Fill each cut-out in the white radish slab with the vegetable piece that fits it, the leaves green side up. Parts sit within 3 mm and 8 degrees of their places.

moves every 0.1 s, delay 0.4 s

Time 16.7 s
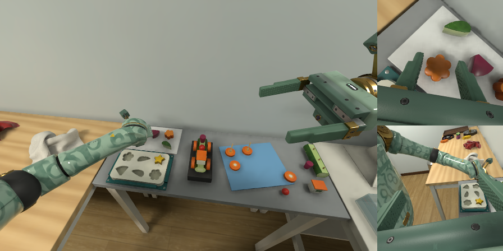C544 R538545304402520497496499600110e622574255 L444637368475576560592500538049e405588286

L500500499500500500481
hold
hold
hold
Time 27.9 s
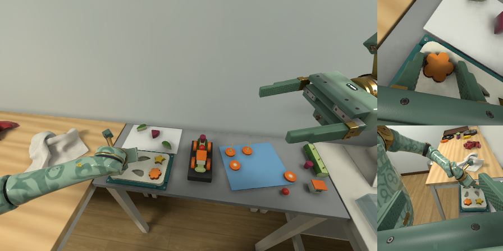C544 R538545304402520497496499600110e622574255 L437635346486575564598500521049e385582272

L524492536490498498500
L525495537489498497500
L525496536490499497500
L525497536491499497500
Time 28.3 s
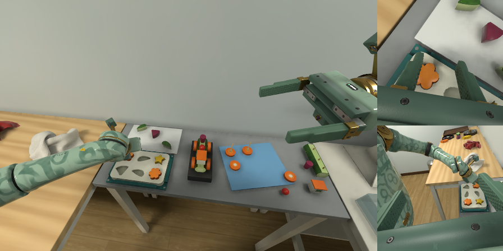C544 R538545304402520497496499600110e622574255 L443629356487581557597500523049e391581280

L524499534491498498500
L520502529492498498500
L515505522495499498500
L507505511498500499500
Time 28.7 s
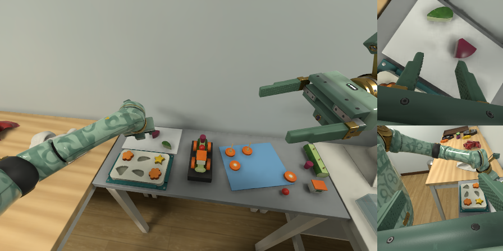C544 R538545304402520497496499600110e622574255 L453629370489589544597500525049e409580294

L501504503
L499502500
hold
hold
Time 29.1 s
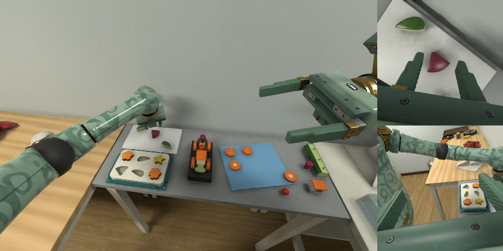C544 R538545304402520497496499600110e622574255 L459630380490593536596500527049e422577302

hold
L500509499
L500517499
L500518499
L500514500
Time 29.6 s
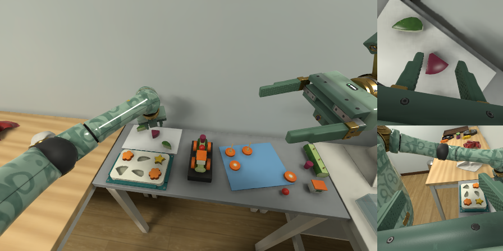C544 R538545304402520497496499600110e622574255 L459631380490593536596500527049e422578302

L500510499
L500506499
hold
L500500500
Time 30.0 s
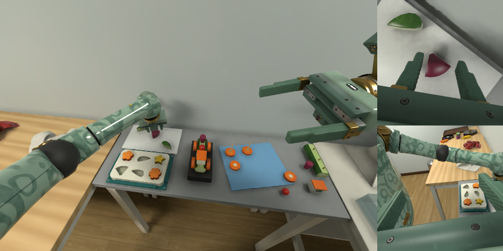C544 R538545304402520497496499600110e622574255 L459637380490593536596500527049e424580301

L500500500500499500479
hold
L500499500500500500500
hold
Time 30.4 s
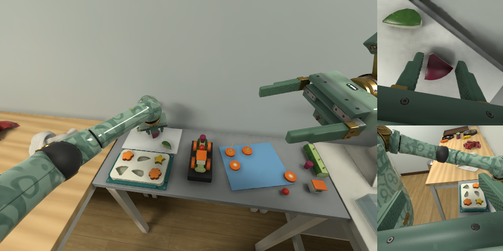C544 R538545304402520497496499600110e622574255 L459640380490593536596500527049e424580301

hold
hold
L500489498500499500490
L498480497500497500500
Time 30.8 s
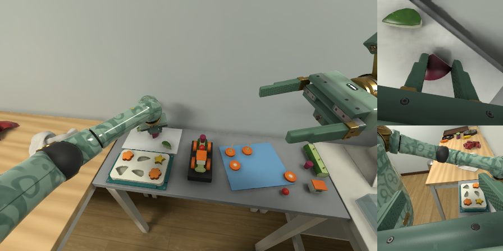C544 R538545304402520497496499600110e622574255 L459640380490593536596500527035e425580301

L494478491500489500500
L490482484500479500500
L487487479499471500500
L485491476499467500500
L484493474499466500500
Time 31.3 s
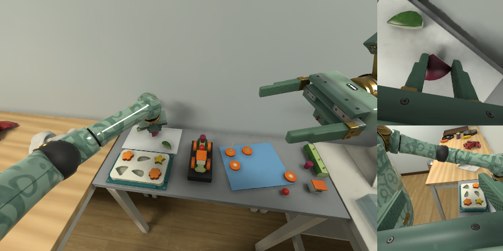C544 R538545304402520497496499600110e622574255 L458633378487593536594500534034e422579301

L484495474498465500500e502508495
L485496474498465500500
L486498473499465501500
L486498473499465501500
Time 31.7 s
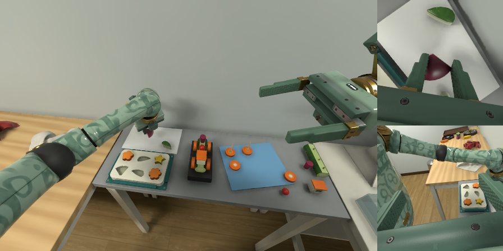C544 R538545304402520497496499600110e622574255 L452629368474593527569499572034e420581299

L486499473498465500500e489491502
L486499473498465500500e479477508
L486499472498465500500e475470509
L487500472498464500500e477475504
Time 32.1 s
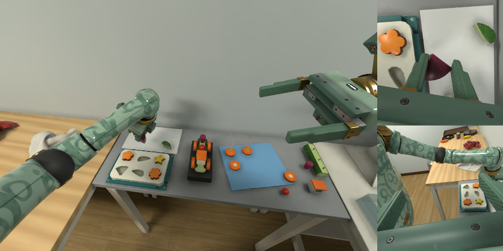C544 R538545304402520497496499600110e622574255 L446627357464593510525499597034e420584297

L488500472498464500500
L488501472499465500500
L488502473499465499500
L489503474499465499500
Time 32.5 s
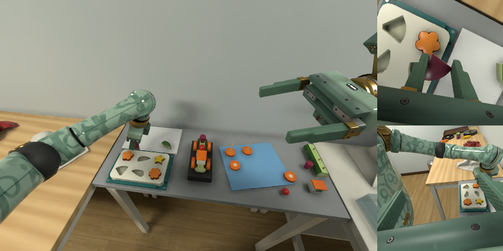C544 R538545304402520497496499600110e622574255 L441627346464593491474499597034e410574299

L490504474498466500500
L491506478498470500500
L493508483499476499500
L497507490500486499500
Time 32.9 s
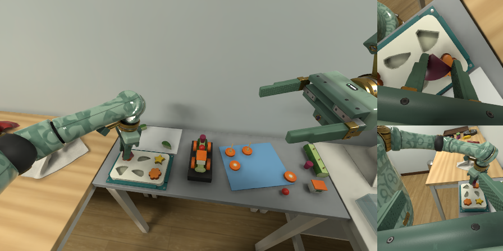C544 R538545304402520497496499600110e622574255 L437628336472593477435499576034e401569297

L499505496500495500500e498506496
hold
hold
hold
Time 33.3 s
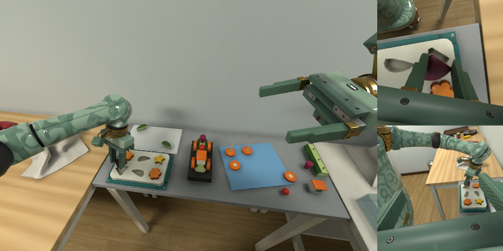C544 R538545304402520497496499600110e622574255 L433631328483593467411500545034e395568293

hold
L500503499500501500500
L500506498
L500506499500501500500
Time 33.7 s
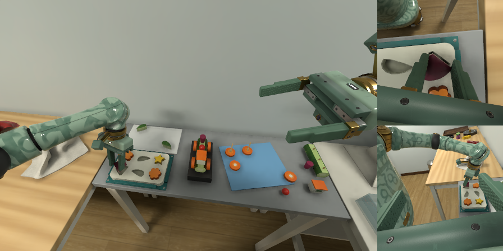C544 R538544304402520497496499600110e622574255 L433631327484593466410500543034e395569292

L500505499
L500506499
L500508500
L500507500
L500506500500500500511
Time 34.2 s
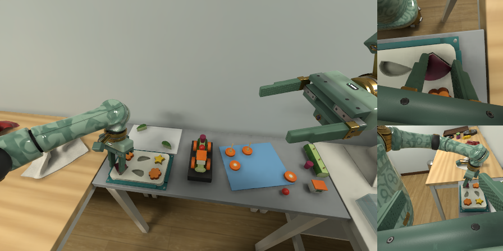C544 R538544304402520497496499600110e622574255 L433634327483593466410500544034e395571292

hold
hold
hold
L500500499
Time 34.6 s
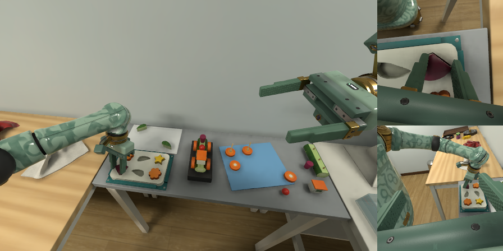C544 R538544304402520497496499600110e622574255 L433637327483593466410500544039e396572291

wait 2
L500491500500499500500
L502483501500497500500
L510483507499489500500
L518488513498480500495
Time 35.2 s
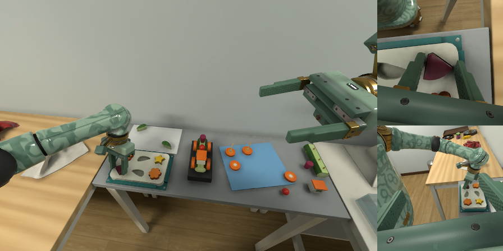C544 R538544304402520497496499600110e622574255 L433637327483593466410500544045e396573291

L525491518497473501500
L529493521496469501496
L530495522496467500500
L531495522496467499496
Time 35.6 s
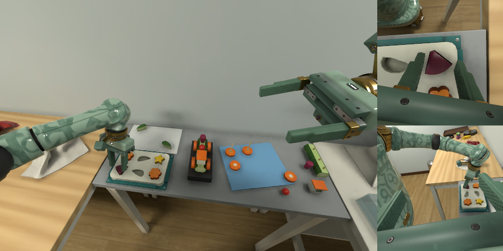C544 R538544304402520497496499600110e622574255 L437631330489592463404500529040e398569295

L531496523497467499500
L531497524497467498500
L531497525497466498500
L531498525497466498500
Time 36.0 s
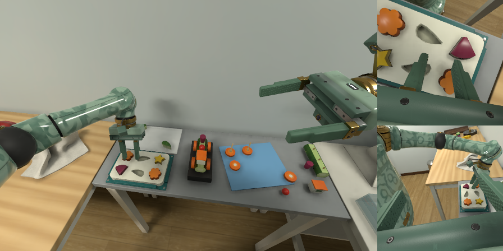C544 R538544304402520497496499600110e622574255 L448629338505590457401500488032e409566302

L531499525498467497500
L529500525498468497500
L525502523499471497500
L520503518500477498500
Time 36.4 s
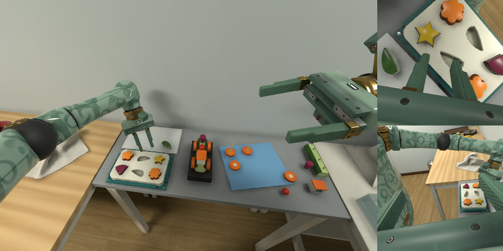C544 R538544304402520497496499600110e622574255 L461628349528587460419499442032e418566306

L511505510500487499500
L503505504
hold
hold
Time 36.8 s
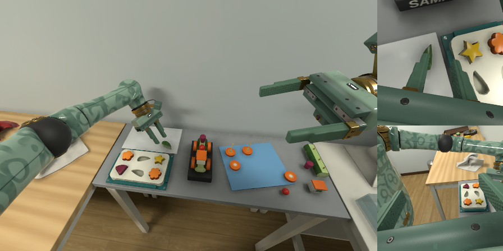C544 R538544304402520497496499600110e622574255 L474629360547585476454499411032e423567307

L500500499
hold
L500501499
L500509499
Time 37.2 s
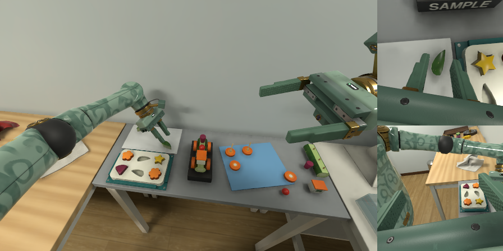C544 R538544304402520497496499600110e622574255 L475630361548585477458500409032e424568307

L500518499501499499500
L500519499
L500515500
L500510500
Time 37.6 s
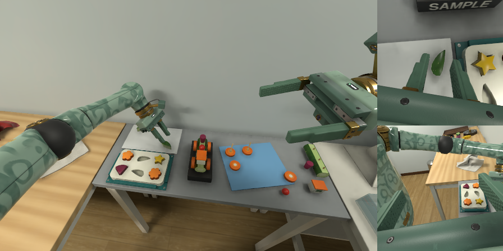C544 R538544304402520497496499600110e622574255 L475631361548585478458500409032e424568307

L500505500
L500502500
hold
hold
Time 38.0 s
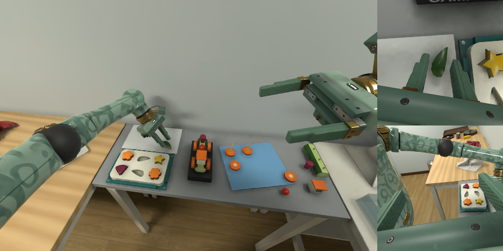C544 R538544304402520497496499600110e622574255 L475638360549584478458501409032e427571306

L500499499500500500480
hold
hold
hold
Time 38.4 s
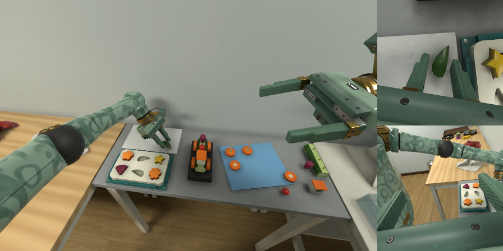C544 R538544304402520497496499600110e622574255 L475639360549585478458501409032e428572306

hold
L500499500500500500490
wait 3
L500491499500500501500
L499482499500499501500
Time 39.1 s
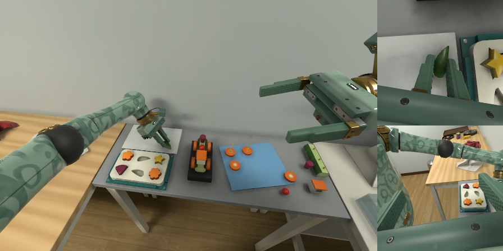C544 R538544304402520497496499600110e622574255 L475639360549585478458501409019e428572306

L492475494499494500500
L484473487499487500500
L475478478499479500500
L469486472499473499500
L466494470499470499500
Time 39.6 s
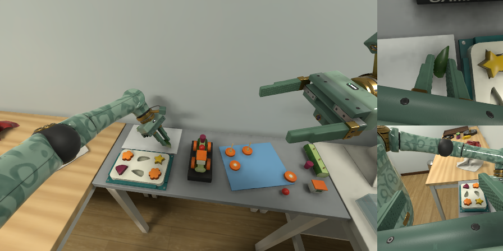C544 R538544304402520497496499600110e622574255 L474634360548585479460500408019e420570305

L467500471499471499500
L472506476499476499500
L480511483500482499500
L490510491500491500500
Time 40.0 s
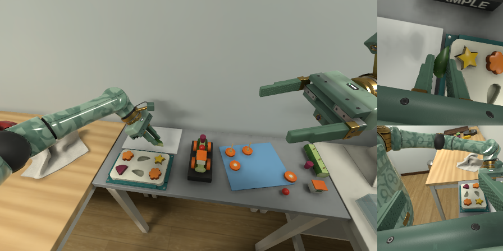C544 R538544304402520497496499600110e622574255 L462627349552585500498501400019e393567291

L497506497
hold
hold
hold
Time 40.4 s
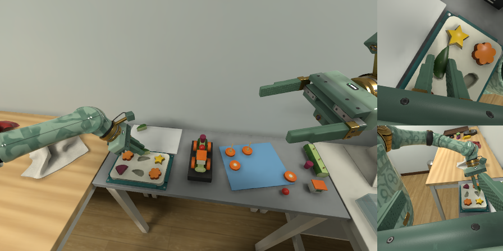C544 R538544304402520497496499600110e622574255 L453630342551585513525500403019e381565280

L499504499
L499508499
L500508499
L500506499500499500500
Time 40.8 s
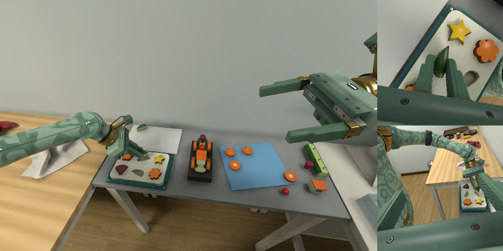C544 R538544304402520497496499600110e622574255 L453631342551585513525500403019e381566280

L500506500
L500507500
L500507500
L500506500500500500511
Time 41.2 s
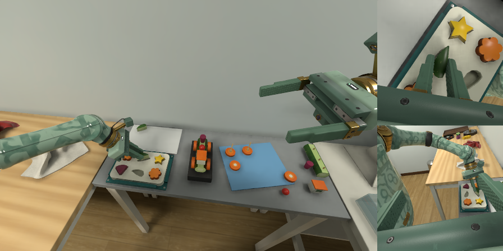C544 R538544304402520497496499600110e622574255 L453634341551585513525500403019e382567280

L500503499
L500501499
hold
hold
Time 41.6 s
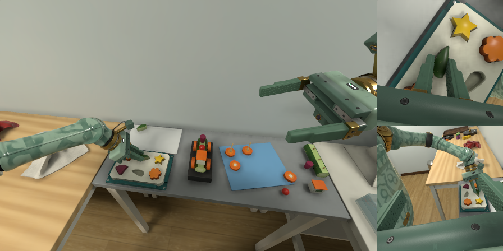C544 R538544304402520497496499600110e622574255 L453637342551585514525500403020e382568280

hold
L500491500
L499483503
L497482517501496497500
L495486533501492495500
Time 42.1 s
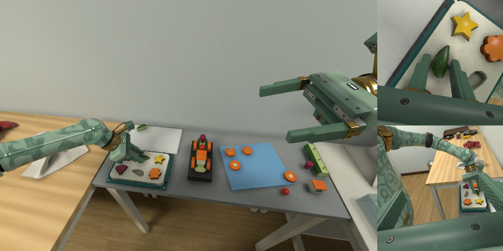C544 R538544304402520497496499600110e622574255 L453637342551585514525500403030e382568280

L493490544502490493500
L492492549503488493503
L492494551503487493500
L492495551504487493500
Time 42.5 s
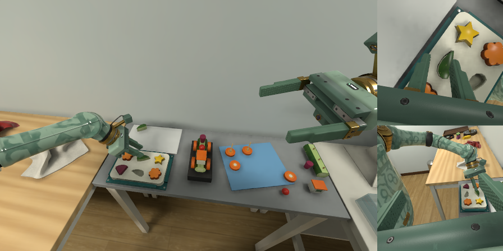C544 R538544304402520497496499600110e622574255 L451630351554582518533500405030e383567282

L491497550505488494500
L491498549505488494500
L492500541504490495500
L494503531503492496500
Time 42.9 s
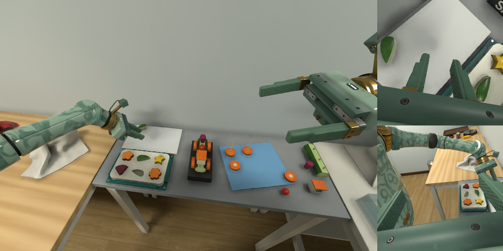C544 R538544304402520497496499600110e622574255 L448628373558575532549499413033e391570288

L496505517502495498500
L499504506
L499503501501499501500
hold
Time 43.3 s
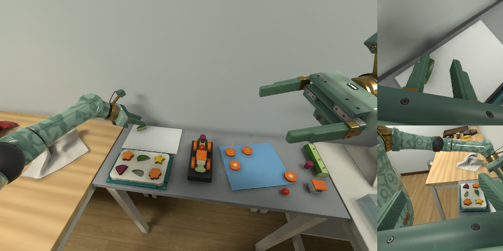C544 R538544304402520497496499600110e622574255 L445629388558569542559499419033e402573295

L500500499
hold
hold
L501509500
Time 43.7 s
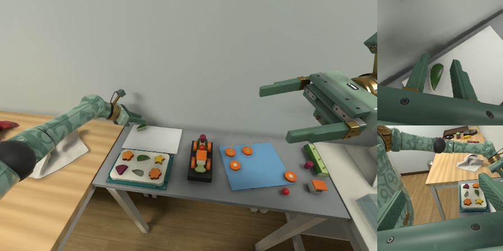C544 R538544304402520497496499600110e622574255 L444630389557569543560500420033e404574296

L501518500
L501519500
L500513500
L500509500500500500500
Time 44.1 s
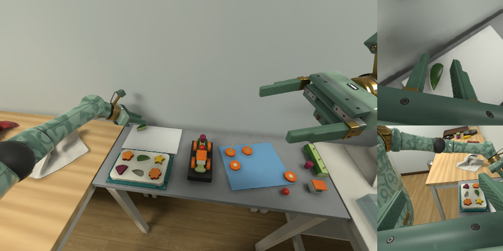C544 R538544304402520497496499600110e622574255 L444631389557569543560500420033e404574296

L500506499
hold
hold
hold
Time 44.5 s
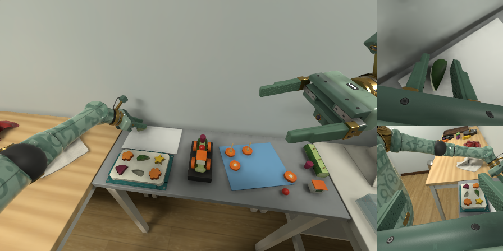C544 R538544304402520497496499600110e622574255 L445638389558569543560500420033e409577297

L500499500500500500479
hold
hold
hold
hold
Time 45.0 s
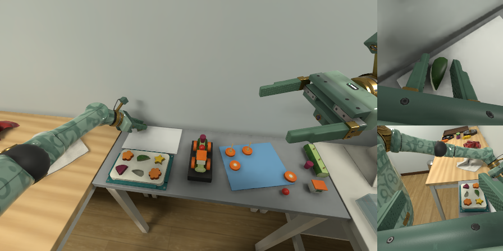C544 R538544304402520497496499600110e622574255 L445639389558569543560500420024e409577297

hold
L500490499
L500481496500502500500
L503476481500508500500
